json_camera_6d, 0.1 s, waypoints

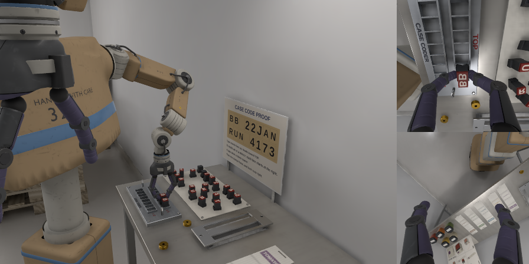R -165 50 334, -1 95 30, 28 -29 92, 126, tips 0 -74 146, 0 74 147. L -135 244 1145, -1 95 31, 89 -13 43, 16, tips 0 16 146, 0 -17 146. Base. Camera 630, 0 -95 -30
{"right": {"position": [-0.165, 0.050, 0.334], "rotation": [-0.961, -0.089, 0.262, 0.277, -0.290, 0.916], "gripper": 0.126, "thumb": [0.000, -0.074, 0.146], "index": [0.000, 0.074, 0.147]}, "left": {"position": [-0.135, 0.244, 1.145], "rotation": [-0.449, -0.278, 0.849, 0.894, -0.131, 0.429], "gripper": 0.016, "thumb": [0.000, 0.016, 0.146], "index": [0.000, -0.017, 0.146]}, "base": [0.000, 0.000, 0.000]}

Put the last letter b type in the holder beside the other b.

{"right": {"position": [-0.165, 0.051, 0.334], "rotation": [-0.961, -0.088, 0.262, 0.277, -0.290, 0.916], "gripper": 0.126, "thumb": [0.000, -0.074, 0.146], "index": [0.000, 0.074, 0.147]}, "left": {"position": [-0.135, 0.250, 1.147], "rotation": [-0.448, -0.277, 0.850, 0.894, -0.131, 0.429], "gripper": 0.002, "thumb": [0.000, 0.004, 0.141], "index": [0.000, 0.002, 0.138]}, "base": [0.000, 0.000, -0.001]}
